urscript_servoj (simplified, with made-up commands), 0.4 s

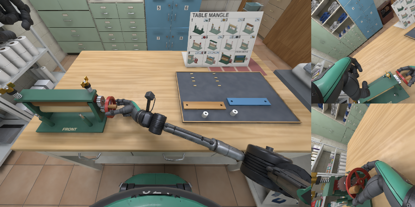R joints 35 23 -69 104 4 -23 145, 422 185 68, 0 100 -1, 88 0 -48, 88, tips 13 -8 124, 24 95 126, 6 94 125, -10 43 56, -22 42 51. L joints 68 73 -18 123 80 -103 38, 420 305 363, 0 0 -100, -100 0 0, 18, tips 17 -24 107, 17 -70 107, 6 -43 74, -10 -40 66, -21 -39 60. Torso joints 240. Base. Head 0 46. Camera 135 -3 483, 60 0 -80, 0 -100 0
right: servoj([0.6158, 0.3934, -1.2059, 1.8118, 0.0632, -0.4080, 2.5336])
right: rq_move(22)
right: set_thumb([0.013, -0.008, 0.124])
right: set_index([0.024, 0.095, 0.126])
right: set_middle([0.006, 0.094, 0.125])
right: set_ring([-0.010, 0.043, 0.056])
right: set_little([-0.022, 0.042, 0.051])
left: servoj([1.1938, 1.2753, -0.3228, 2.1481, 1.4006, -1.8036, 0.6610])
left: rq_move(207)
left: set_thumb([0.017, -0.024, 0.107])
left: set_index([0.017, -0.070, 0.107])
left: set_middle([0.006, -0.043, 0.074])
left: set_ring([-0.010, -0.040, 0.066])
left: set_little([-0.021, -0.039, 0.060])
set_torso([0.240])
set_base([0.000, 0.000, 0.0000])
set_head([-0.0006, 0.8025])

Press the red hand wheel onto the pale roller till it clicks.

right: servoj([0.6039, 0.4323, -1.1956, 1.8461, 0.0743, -0.4001, 2.5277])
right: rq_move(63)
right: set_thumb([0.016, 0.036, 0.126])
right: set_index([0.023, 0.074, 0.127])
right: set_middle([0.007, 0.075, 0.123])
right: set_little([-0.021, 0.042, 0.051])
left: servoj([1.2001, 1.2698, -0.3260, 2.1500, 1.3983, -1.8096, 0.6646])
left: set_thumb([0.016, -0.023, 0.107])
left: set_middle([0.006, -0.043, 0.073])
left: set_ring([-0.010, -0.040, 0.065])
set_base([0.000, 0.001, 0.0011])
